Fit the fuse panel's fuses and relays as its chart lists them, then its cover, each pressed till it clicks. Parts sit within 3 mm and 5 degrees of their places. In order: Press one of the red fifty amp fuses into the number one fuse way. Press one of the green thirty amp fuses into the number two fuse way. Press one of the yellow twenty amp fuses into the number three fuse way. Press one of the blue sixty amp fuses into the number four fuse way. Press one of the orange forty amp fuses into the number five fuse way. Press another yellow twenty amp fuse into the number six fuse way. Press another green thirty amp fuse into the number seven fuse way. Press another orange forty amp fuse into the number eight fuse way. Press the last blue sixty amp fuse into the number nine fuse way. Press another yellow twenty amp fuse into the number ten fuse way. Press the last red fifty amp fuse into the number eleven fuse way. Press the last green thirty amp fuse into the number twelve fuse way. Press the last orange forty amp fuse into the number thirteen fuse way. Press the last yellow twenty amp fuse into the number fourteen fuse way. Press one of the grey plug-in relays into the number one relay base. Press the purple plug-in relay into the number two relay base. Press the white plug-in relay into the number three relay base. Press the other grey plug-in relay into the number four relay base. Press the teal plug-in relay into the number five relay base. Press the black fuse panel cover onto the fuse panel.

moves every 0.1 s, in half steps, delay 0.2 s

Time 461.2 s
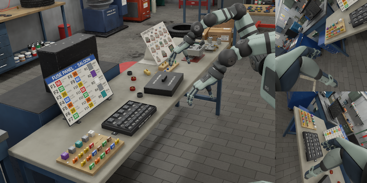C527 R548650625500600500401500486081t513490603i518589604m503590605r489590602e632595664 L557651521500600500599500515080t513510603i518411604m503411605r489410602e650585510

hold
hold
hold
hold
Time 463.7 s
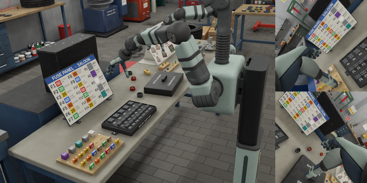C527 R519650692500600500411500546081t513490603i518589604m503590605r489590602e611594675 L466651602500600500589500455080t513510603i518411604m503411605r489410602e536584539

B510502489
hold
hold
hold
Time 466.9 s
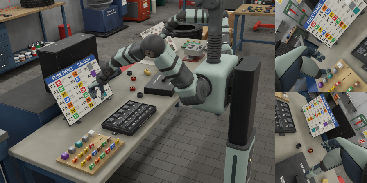C527 R525661711500600500400500498081t513490603i518589604m503590605r489590602e616607690 L440674579500600500586500449030t513482605i520440606m505439605r491466556e511593526

R515522523500466500500 L471582452t500500501
R516522525500466500500 L477586457t500502500m500499500
R516522525500464500500 L480586463t501500500
R515522523500466500500 L484572471r500500501
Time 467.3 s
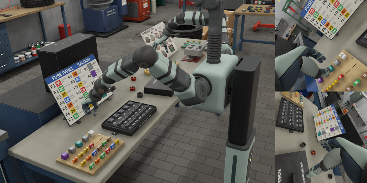C527 R528666717500600500404500473081t513490603i518589604m503590605r489590602e613610693 L432690567500600500586500449025t512480604i520443605m505441605r491466555e502602521

R513520523500466500500 L491554479
R516522525500466500500 L495528486
R516522525500466500500 L500508494
R515522523500466500500 Lt499500500
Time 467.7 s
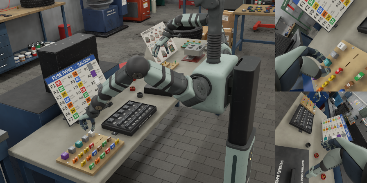C527 R530671722500600500414500449081t513490603i518589604m503590605r489590602e607612694 L428706561500600500586500449026t513480604i520442605m505441605r491467556e495611519

R515522523500466500500
R515522523502466500500 L502498500
R515522523502466500500
R516522525500466500500
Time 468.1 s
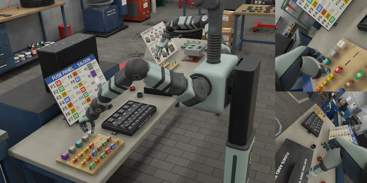C527 R533676728500600499430500428081t513490603i518589604m503590605r489590602e598615696 L428707560500600500586500449026t513480604i520442605m505441605r491466556e495612519

R514522525500466500500
R511518519500472500500
R509514514500478500500
R508506506500488500500
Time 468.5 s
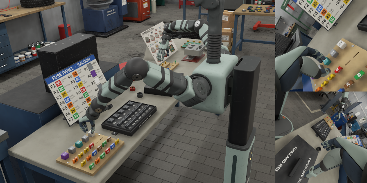C527 R536681734500600500451500413081t513490603i518589604m503590605r489590602e589622698 L428707560500600500586500449026t512480604i520442605m505441605r491466556e495612519

hold
hold
hold
R502500498
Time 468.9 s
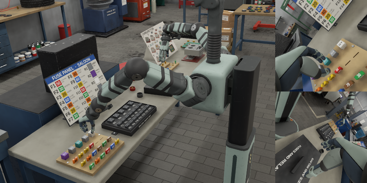C527 R537683736500600500461500408081t513490603i518589604m503590605r489590602e586627699 L428707560500600500586500449026t512480604i520442605m505441605r491466556e495612519

hold
hold
hold
L504498498
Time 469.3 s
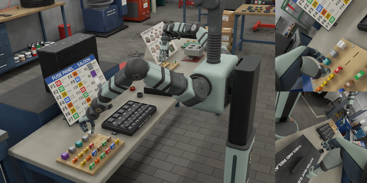C527 R537683736500600500461500408081t513490603i518589604m503590605r489590602e586627699 L428707560500600500586500449026t512480604i520442605m505441605r491466556e495612519

hold
hold
hold
L502520496e490518497
L502544494500498500500
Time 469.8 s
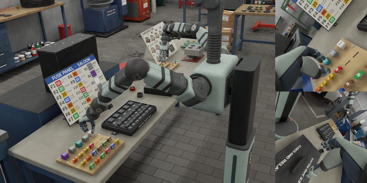C527 R537683736500600500461500408081t513490603i518589604m503590605r489590602e586627699 L428707560500600500586500449026t512480604i520442605m505441605r491466556e495612519

L502564494
L502574496
L502568498
L502548498
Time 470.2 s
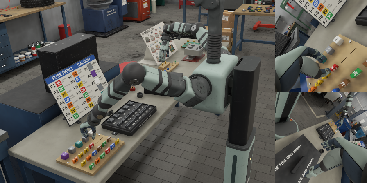C527 R537683736500600500460500408081t513490603i518589604m503590605r489590602e586627699 L428718559500600500587500450026t512480604i520442605m505441605r491466556e491617519

L502522500
hold
L502498498
hold
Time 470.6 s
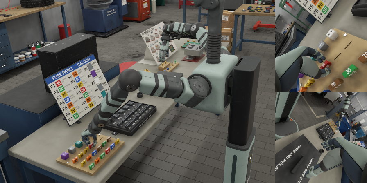C527 R537683736500600500461500408081t513490603i518589604m503590605r489590602e586627699 L428727559500600500587500450026t512480604i520442605m505441605r491466556e487624521

L502500498
hold
Lt500497500i500504500m500503500
L502500498t500495500i500505500m500504500
L502502498i500506500m500504500
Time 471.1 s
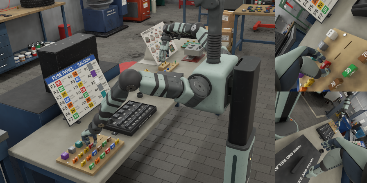C527 R537683736500600500460500408081t513490603i518589604m503590605r489590602e586627699 L428727559500600500587500450026t512480604i520442605m505441605r491466556e487624521

Lt500496500i500506500m500504500
Lt500496500i500506500m500504500
Lt500496500i500506499m500504500
Lt500496500i500506499m500504500
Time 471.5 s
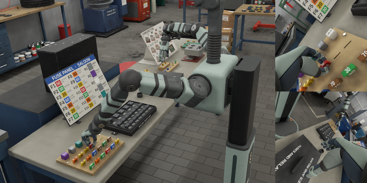C527 R537683736500600500461500408081t513490603i518589604m503590605r489590602e586627699 L428727559500600500587500450016t512475604i520448606m505446605r491466556e487624521

L502496498t500496500i500505500m500504500
L502484498t500496500m500504500
L502466498t500501500i500499500m500504500
L504442500m500505500
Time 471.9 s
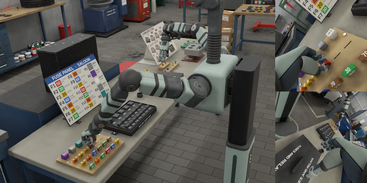C527 R537683736500600500461500408081t513490603i518589604m503590605r489590602e586627699 L428727559500600500587500450007t513472605i520454606m505451605r491466556e487624521

L506418504t500498499i500500499m500501500
L517418519500498502500t501490498i499506499m500501499r500500499
L539440546t501483495i498509498m500503498r500500497
L554466567502500502500t502481493i498511496m499507496e514468525
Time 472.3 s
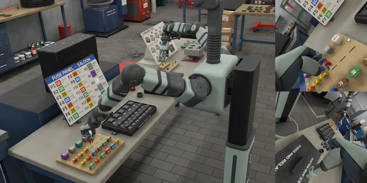C527 R537683736500600500461500408081t513490603i518589604m503590605r489590602e586627699 L428716559500600500587500450006t513473605i520453605m505455605r491466556e492616519

L563484578e504478536
L565496580i497511496m499509496r500500498
L565498580500500502500i497510496r500500498
L565498580r500500498
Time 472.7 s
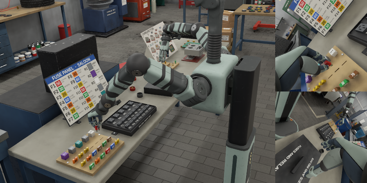C527 R537683736500600500460500408081t513490603i518589604m503590605r489590602e586627699 L439707572499600501587502451002t512469604i521455606m505453605r491466553e496608524

L565496580502500502500m500508496r500500498
L563502576
L560512573502500502500r500499498
L545526555
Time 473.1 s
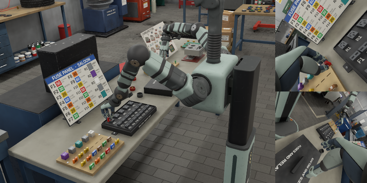C527 R537683736500600500461500408081t513490603i518589604m503590605r489590602e586627699 L452706590497600502587503451002t512470604i521456606m505454605r491466551e497604538

L526540529
L509534510i497510496r500499498
L502516498
hold
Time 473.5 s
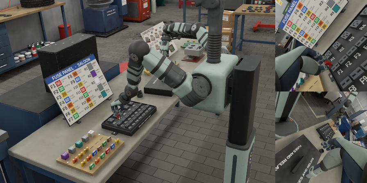C527 R537683736500600500461500408081t513490603i518589604m503590605r489590602e586627699 L462712603496600502587504451002t512470604i521456606m505454605r491465549e497605553

hold
hold
hold
hold
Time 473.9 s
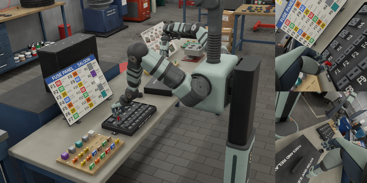C527 R537683736500600500461500408081t513490603i518589604m503590605r489590602e586627699 L462714603496600502587504451002t512470604i521456606m505454605r491465547e496607554

L498500496
hold
Lt504482494r500499500
hold
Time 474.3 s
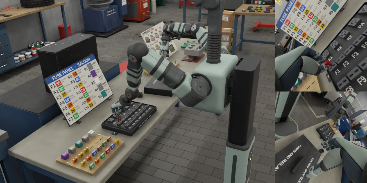C527 R537683736500600500460500408081t513490603i518589604m503590605r489590602e586627699 L462714603496600502587504451002t512470604i521456606m505454605r491465547e496607554

hold
L500504502504490504500
L500510504506480508500t504482493i496511495
L500510502504484506500
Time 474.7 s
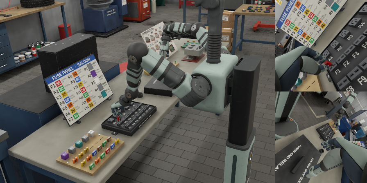C527 R537683736500600500461500408081t513490603i518589604m503590605r489590602e586627699 L462714603496600502587504451002t512470605i521456606m505454605r491464547e496607554

L500508498
L500506496
L500508496
L502512496
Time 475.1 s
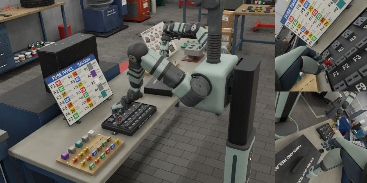C527 R537684736500600500461500408081t513490603i518589604m503590605r489590602e586627699 L462716604493600505591509460002t513470605i519455606m505454605r491464547e496609559

L502514498
L500510498500498500500
hold
hold
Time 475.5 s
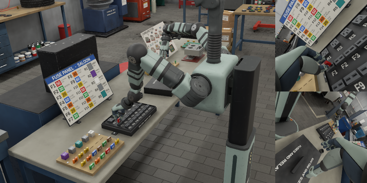C527 R537683736500600500460500408081t513490603i518589604m503590605r489590602e586627699 L462718604493600505591509460002t512470605i519456606m505454605r491464547e495610560

L500512496t505477490i497513494m499510494
L500520496t507463478i495521489m499517489
L500524496t510454465i494527483m499523484
L500524494t511454465i496528483m499523484
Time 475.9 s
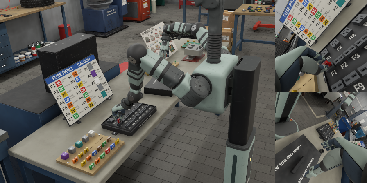C527 R537683736500600500461500408081t513490603i518589604m503590605r489590602e586627699 L462719604492600505592509461002t512470605i519456606m505454605r491464547e494611560

Lt510454463i493526483
L500518496i493526484
hold
hold
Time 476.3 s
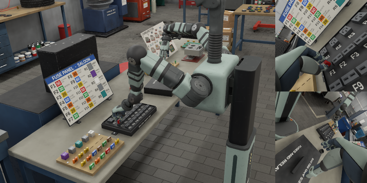C527 R538683736500600500461500408081t513490603i518589604m503590605r489590602e586627699 L462720603492600505591510461000t512468604i520456606m505454604r491464547e493613561

L500508496t504473486i496514493m499512493
L500498496t501500500i501500500m500501500
L500498496t500501500i499499500m501500500
L502492496i498499500m501499500
L502474496t500499500i499499500
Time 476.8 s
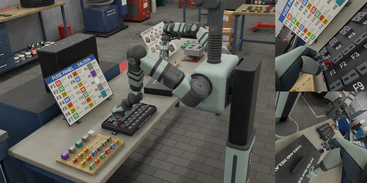C527 R537684736500600500461500408081t513490603i518589604m503590605r489590602e585627699 L461720603493600505592509461002t512470604i522456606m504454605r491464547e494612561

L499458490t500499499i499499499m500499499e510474471
L488454463500504498500t500502499i500495499m500496499
L474464433498506496500t500506500i500490500m500491500r500501504
L465482412498506496500r500502505
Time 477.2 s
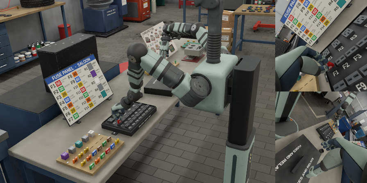C527 R537683736500600500461500408081t513490603i518589604m503590605r489590602e586627699 L461715603493600505592509461005t512472605i520454606m506453605r491464547e496608558

L460498406498506496500t501504500m500496501r500502506
L460504404496508496500t501501500r500501504
L460504406496508494500r500500503
L462506406496508494500r500500502
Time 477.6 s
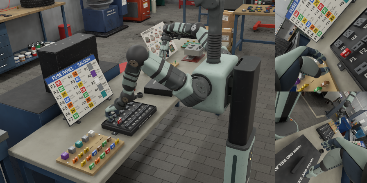C527 R537683736500600500461500408081t513490603i518589604m503590605r489590602e586627699 L454711586496600503590505457019t512477604i520445606m506444605r491466552e495606537

L465514410498506496500
L474540435498504498500
L486564465
L495564486
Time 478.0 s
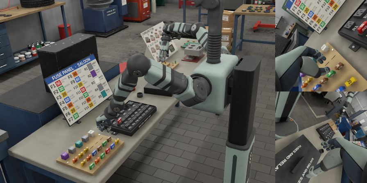C527 R537683736500600500461500408081t513490603i518589604m503590605r489590602e586627699 L446713566500600501587501452020t513477604i520444606m506445605r491466555e496610519

L500548498
L502524502
hold
hold
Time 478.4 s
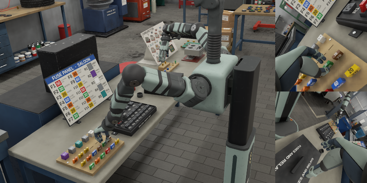C527 R537683736500600500461500408081t513490603i518589604m503590605r489590602e586627699 L444726562500600500587500451020t513477604i520444606m506445605r491466555e491618518

L502498498
Lt500499500i500503500m500502500
L502500498t500496500i500506500m500505500
L504502500t500496500i500506500m500505500
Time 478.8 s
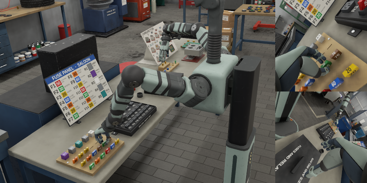C527 R537683736500600500461500408081t513490603i518589604m503590605r489590602e586627699 L444727562500600500587500451020t513477604i520444606m506445605r491466555e490619519

Lt500496500i500507500m500505500
Lt500496500i500507500m500505500
Lt500496500i500507500m500505500
Lt500496500i499506499m500506500
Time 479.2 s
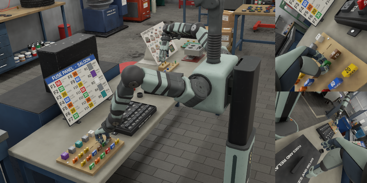C527 R537683736500600500461500408081t513490603i518589604m503590605r489590602e586627699 L444727562500600500587500451010t513473604i520451606m506450605r491466555e490619519

L502498498t500501500i499502499m500504500
L502494498t501493498i498506498m499503498
L502476498t501486495i498508497m499504497r500500497e508492492
L502454498t502480493i498510496m499506496e519474489
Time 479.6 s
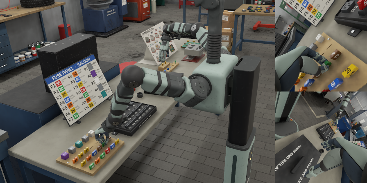C527 R537683736500600500461500408081t513490603i518589604m503590605r489590602e586627699 L444727562500600500587500451005t513472605i521455606m506455606r491466555e490619519

L504428500t502482493
L509414510m499508496r500500498
L520428541r500500498
L532454570500498502500r500500498
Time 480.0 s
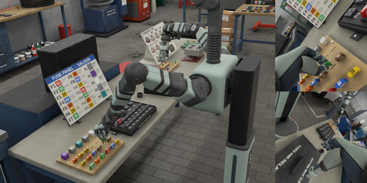C527 R537683736500600500461500408081t513490603i518589604m503590605r489590602e586627699 L444718562500600500587500451002t512471604i521457606m505454605r491466553e495613516

L539476590502498502500
L544492594502498502500r500499498
L544498594502498502500
L544498594502498504500
